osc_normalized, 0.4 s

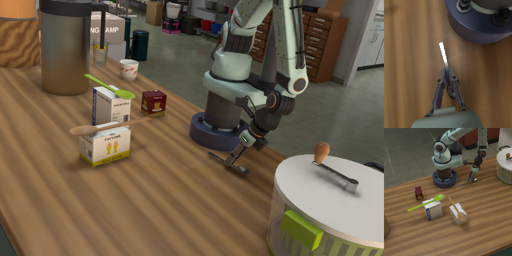R 95 143 27, 6 -43 -90, -99 -13 0, 5. Camera 736 658 464, -63 -66 -41, -76 64 14

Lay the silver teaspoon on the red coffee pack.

[0.265, -0.182, 0.401, -0.008, 0.004, -0.358, 0.99]
